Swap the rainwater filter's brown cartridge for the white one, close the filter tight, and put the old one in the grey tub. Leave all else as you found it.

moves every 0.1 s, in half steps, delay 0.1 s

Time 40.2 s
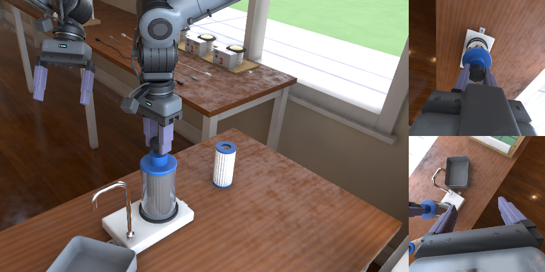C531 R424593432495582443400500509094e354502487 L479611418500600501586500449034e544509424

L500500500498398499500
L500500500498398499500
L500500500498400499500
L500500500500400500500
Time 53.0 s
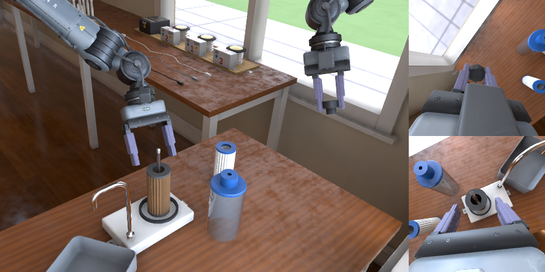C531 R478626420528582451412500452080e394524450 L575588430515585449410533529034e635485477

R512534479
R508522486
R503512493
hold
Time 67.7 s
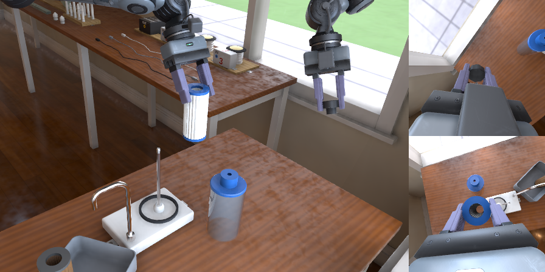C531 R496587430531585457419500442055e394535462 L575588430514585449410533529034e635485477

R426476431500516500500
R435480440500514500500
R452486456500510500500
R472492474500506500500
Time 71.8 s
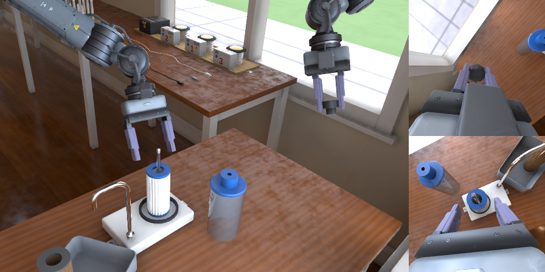C531 R477616424527585454413500450076e383532469 L575588430514585449410533529034e635485477

R543436498498486499500
R564456490498486499500
R583478487498486499500
R593494485500484500500
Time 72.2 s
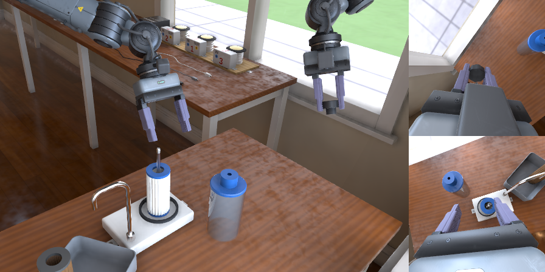C531 R491606422532584455419500441076e389533463 L575588430515585449410533529034e635485477

R595498484500484500500
R588508485499486497500
R575522486499488497500
R554530483
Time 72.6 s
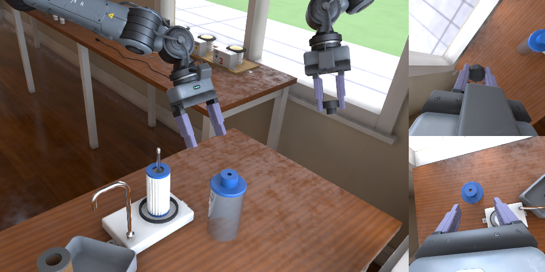C531 R510608419537583459426500433076e405537457 L575588430515585449410533529034e635485477

R532532482500498500500
R514526489
R504512495
hold
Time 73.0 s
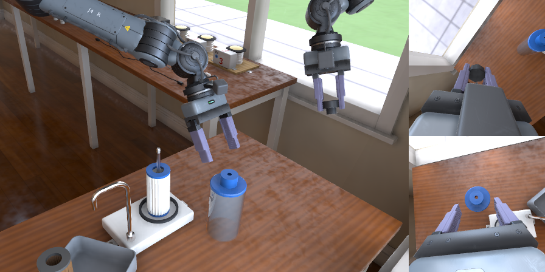C531 R515613416538583459426500432076e411538456 L575588430514585449410533529034e635485477

hold
hold
R505512494
R513526486
R519536482
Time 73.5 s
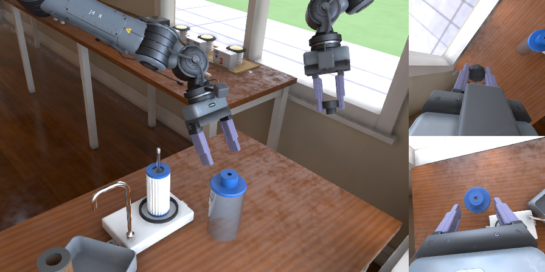C531 R516615415538583459426500432076e412538456 L575588430514585449410533529034e635485477

R520540480
R517534481
R513526486
R509522491
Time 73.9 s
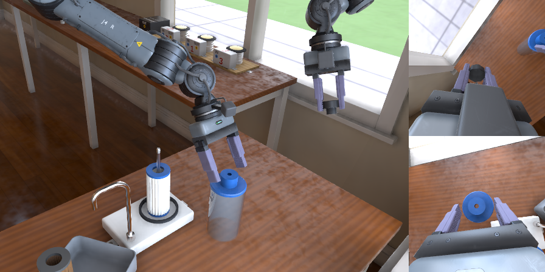C531 R520624411538583459427500432076e421540455 L575588430514585449410533529034e635485477

R508516493
R504508495
hold
hold
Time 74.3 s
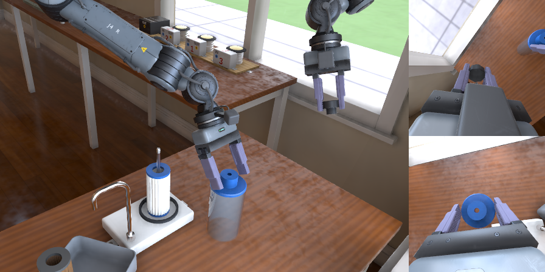C531 R521626409538583459427500432076e423540455 L575588430514585449410533529034e635485477

R500500500498500499460
R500500500498500499460
R500500500500500500460
hold
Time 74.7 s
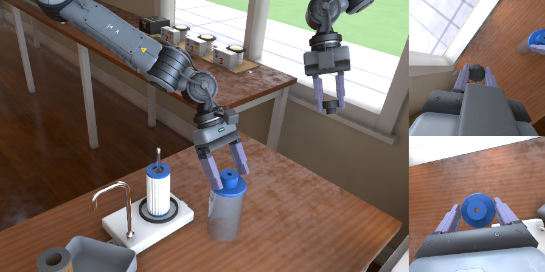C531 R521626410538583459427500432071e423540455 L575588430514585449410533529034e635485477

R500500500500500500460
R500500500500500500460
R500500500500500500460
R500500500500500500490
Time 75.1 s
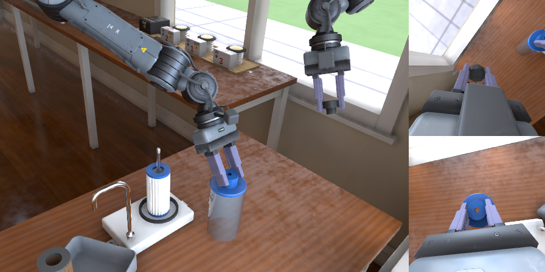C531 R521626410538583459427500432039e423540455 L575588430514585449410533529034e635485477

R500500500500500500490
R500500500500500500490
hold
Re502488486
Re507472466
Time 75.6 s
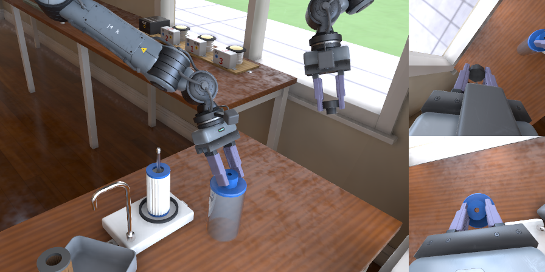C531 R521626410538583459427500432038e423539453 L575588430514585449410533529034e635485477

Re511462457
Re515460456
R502500501e519460458
Re523458460
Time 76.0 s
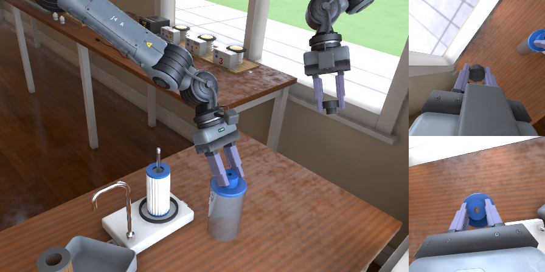C531 R521626410538583459426500432038e426530444 L575589430514585449410533529034e635485477

R500492500e519460467
R500470500500502500500e500468476
R500444500500504500500
R498416499500506500500
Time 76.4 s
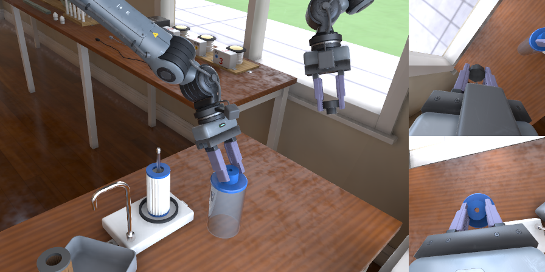C531 R521620410537583458426500433038e427523438 L575589430514585449410533529034e635485477

R499398497500508500500
R497392497500508500500
R491392500500508500500
R479394503500510500500
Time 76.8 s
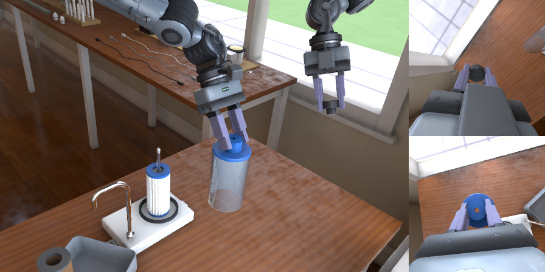C531 R520596410535583456422500438038e420517435 L575588430514585449410533529034e635485477

R464398506500510500500
R447410506500510500500
R428424509500512500500
R413440513500512500500e437470502
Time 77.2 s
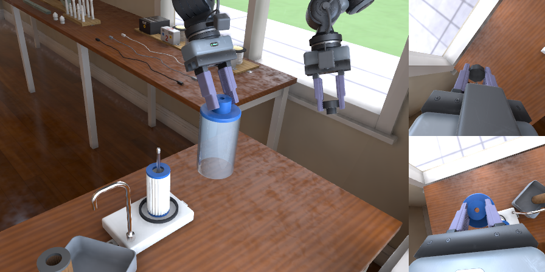C531 R508576412531583453417500444038e410513435 L575588430514585449410533529034e635485477

R403454515500510500500e427460506
R398470517500508500500e418466522
R404482518500508500500
R423488515502506501500
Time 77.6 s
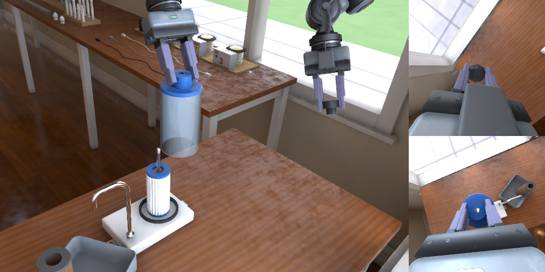C531 R487569415528583451413500450038e392506439 L575588430514585449410532529034e635485477

R449492510502504501500
R477496503
hold
hold
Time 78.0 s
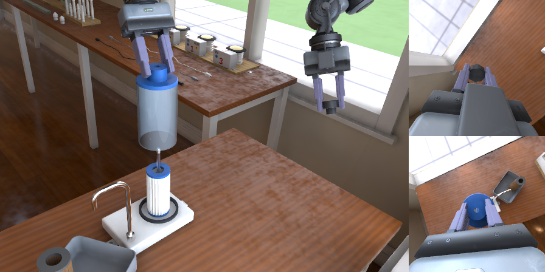C531 R480568417527583451412500452038e386505442 L575588430514585449410533529034e635485477

R500500500
hold
R502516501
R503538499
R503564499
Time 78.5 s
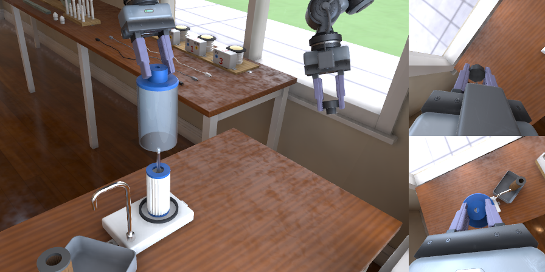C531 R480570416527583451412500452038e385507444 L575588430514585449410533529034e635485477

R501588498
R500602500e491526524
R498604499
R496596498
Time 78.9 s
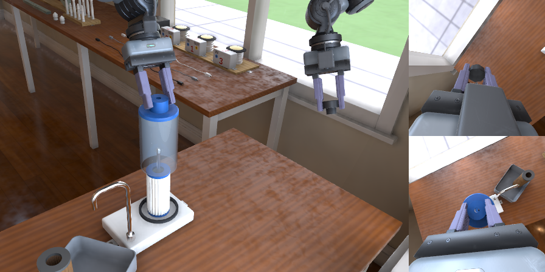C531 R481590416527583451412500452038e384514449 L575588430514585449410533529034e635485477

R497588501499500502500
R500572500
R502560501
R500550500
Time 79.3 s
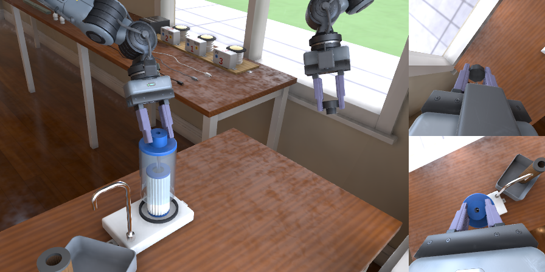C531 R480609416526583451412499452038e388519450 L575588430514585449410533529034e635485477

R500542500
R500532500
R498524499
R500514500
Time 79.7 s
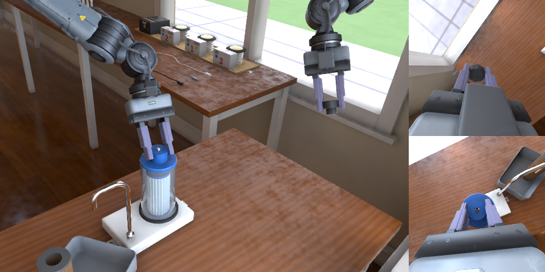C531 R480618416526583451412499452038e391522450 L575588430514585449410533529034e635485477

hold
R500502500
hold
R500498500
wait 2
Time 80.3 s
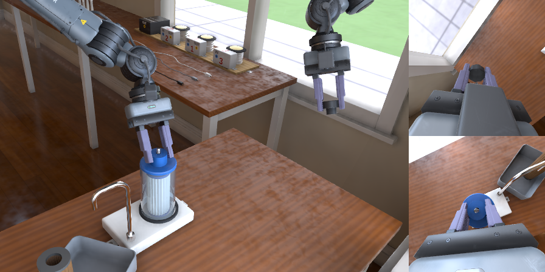C531 R480619416526583451412499452038e391522450 L575588430514585449410533529034e635485477

hold
hold
R500500500500500500528
hold
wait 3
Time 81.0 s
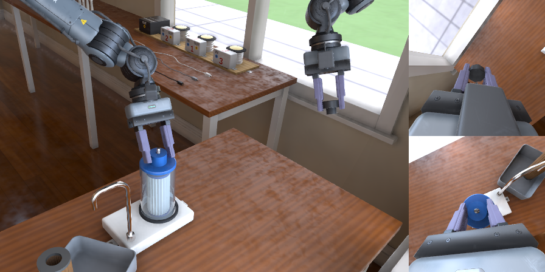C531 R480618416526583451412499452059e391522450 L575588430514585449410533529034e635485477

hold
R498492505 L487502499502498501500
R492476514 L466504498505496502500
R485466519 L452506496507496503500
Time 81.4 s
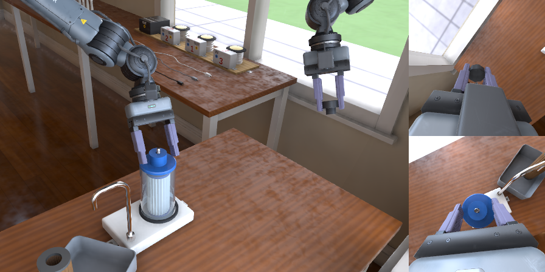C531 R480617417526583451412499452066e389521450 L573589430514586451410532529034e633487472

R485466519 L450506495508494501500
R486468520 L450508495510494502500
R484468517 L449506492509494504500
R473468516501504498500 L440508492509492504500
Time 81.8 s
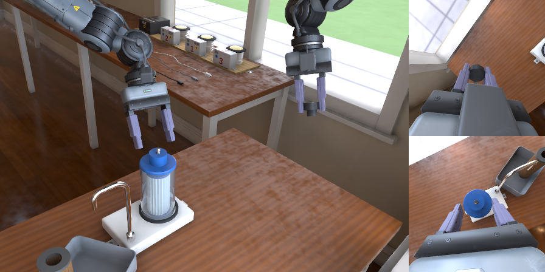C531 R477609421526583451412499452066e383517452 L561590428513589456408527528034e622496454

R448464514499516497500 L417510489514490504500e396546400
R421462510498526499500 L397512486515488505500e376522386
R404468503500530500500 L392512486515488507500e372490395
R398474497500534500500 L394510487516488507500e378474416
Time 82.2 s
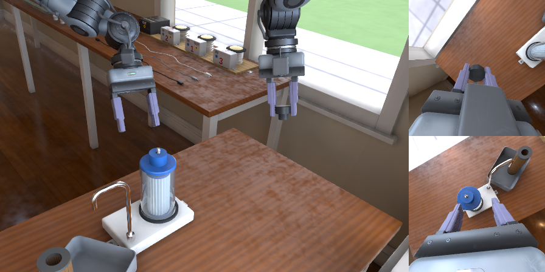C531 R463601424520583447406500465066e371511460 L542592426512593466405521523034e597500432

R394474496498534499500 L393510489516490507500e403506452
R395476498498534499500 L393510489516490507500e423544485
R396476501500534500500 L392512491516488507500e426548493
R407478497499530502500 L394510487516488509500e421530490
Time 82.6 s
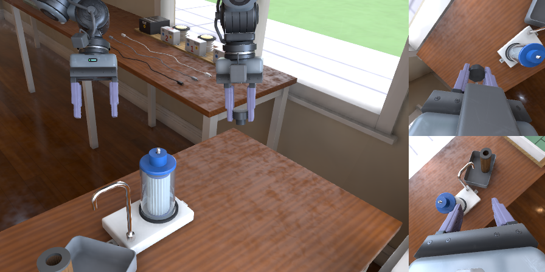C531 R440596424506582444400501491066e359502472 L518595423510597479402513517034e577506425

R427482495497524501500 L392510486516490509500e415506483
R455488497498516499500 L393510489516490509500e410490481
R478494499 L394510487514490508500e410486485
L406512488515490507500e420498497
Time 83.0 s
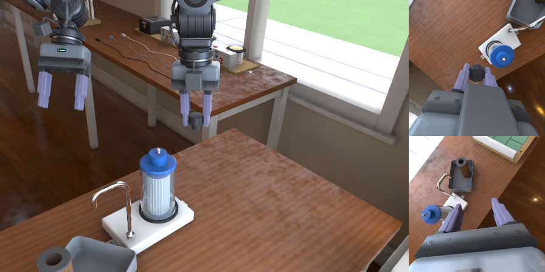C531 R425592423497582443400500507066e355498478 L493597420504600492401505509034e557505421

L429516492511492505500e441508504
L454526495506496505500e459514508
L479536497
L495540498
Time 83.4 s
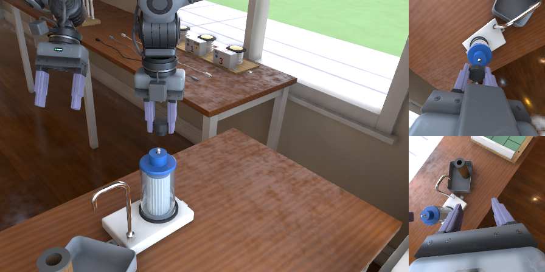C531 R425592423497582443400500507066e355498478 L479602418501600500400501505034e547508423

L500534500
L502522501e502520510
L502512501
hold
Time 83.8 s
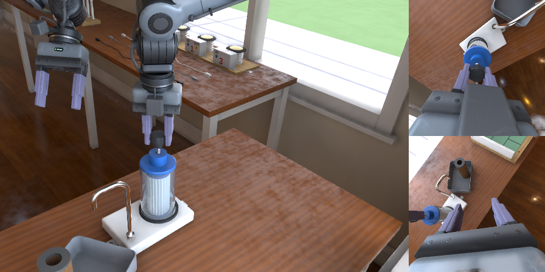C531 R425592423497582443400500506066e355498478 L479609418501600500400501505034e546512425

hold
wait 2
L498500499
L498500499503498499500
L498504499
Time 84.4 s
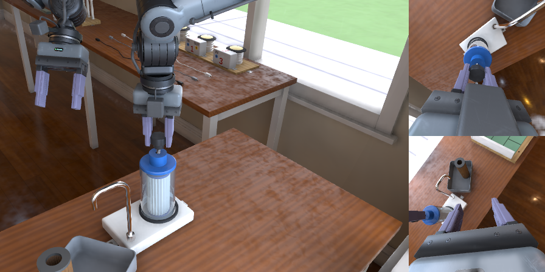C531 R425592423497582443400500506066e355498478 L479609418501600500400501504034e546512425

L500506500500500500500
L500508500
L500508500
L500508500
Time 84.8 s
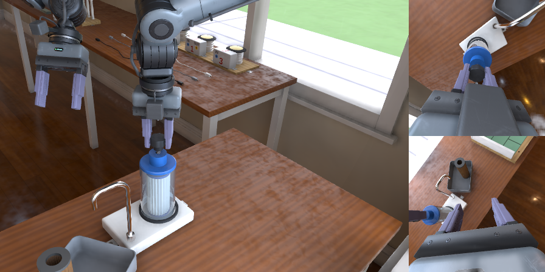C531 R425592423497582443400500506066e355498478 L479610418501600500400501504034e545513425

L500508500
hold
hold
L500502500500546500500
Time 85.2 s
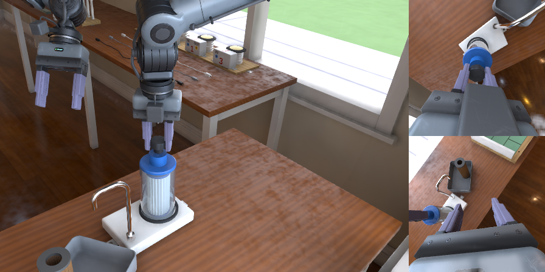C531 R425592423497582443400500506066e355498478 L479611418501600500400501504034e545513425

L500502500500592500500
L500502500502608501500e485466484
L500502500502608501500
R500500500 L500502500502608501500
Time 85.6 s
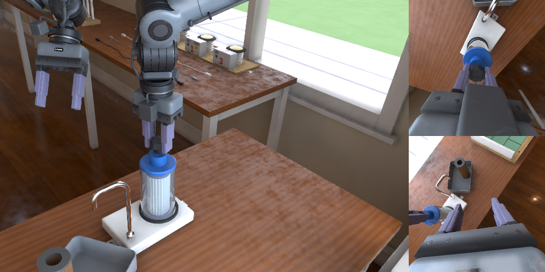C531 R425592423497582443400500506066e355498478 L479611418501600500424501564034e543507423

L498502499502608501500e479464488
L498502499502608501500
L500502500502610501500
L500502500503608499500e474464495
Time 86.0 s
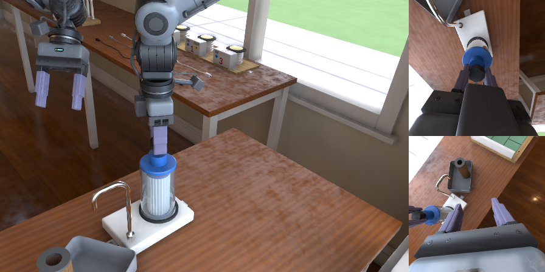C531 R426592423497582443400500506066e355498478 L479611418501600499496501600034e539499420

L500502500503608499500e479476497
L500502500503608499500e494492499
L500502500503608499500e494498499
L500502500503608499500e496502500
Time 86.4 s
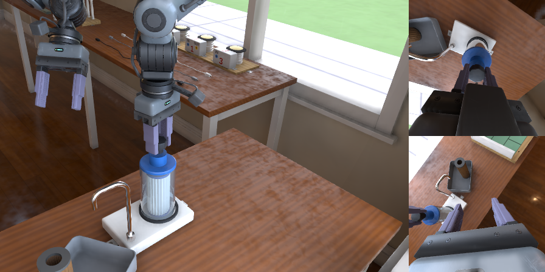C531 R426592423497582443400500506066e355498478 L479611418500600499571500570034e537495420

L500502500503608497500e497504503
L500502500503608497500e497504503
L500502500503608497500e495502502
L500502500501608498500e493498501
